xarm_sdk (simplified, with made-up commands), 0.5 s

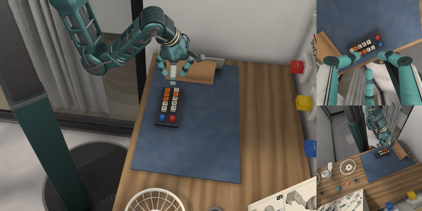R 324 -213 205, 0 0 -100, -99 13 0, 45, tips 0 -31 152, 27 15 152, -27 16 153. Base. Camera -122 -846 932, 34 57 -75, 85 -53 -1
arm.set_servo_cartesian([323.6, -213.0, 204.7, -180.0, 0.0, -97.2])
arm.set_gripper_position(262)
arm.move_thumb(0.0, -31.4, 152.3)
arm.move_index(26.6, 15.3, 152.5)
arm.move_middle(-26.9, 15.5, 152.5)
base.move(0.0, 0.0, 0.0)

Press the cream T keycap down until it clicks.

finish()
